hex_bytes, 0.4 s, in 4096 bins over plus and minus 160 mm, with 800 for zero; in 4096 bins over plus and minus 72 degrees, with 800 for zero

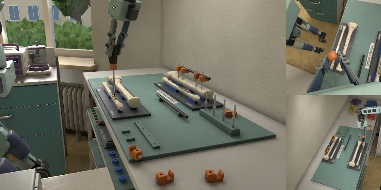R -105 116 946, -29 93 24, 64 0 77, 32. Base. Camera 357, 0 29 96, 100 0 0

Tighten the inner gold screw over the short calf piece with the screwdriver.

7F57F68097B68048ABFF3800800800
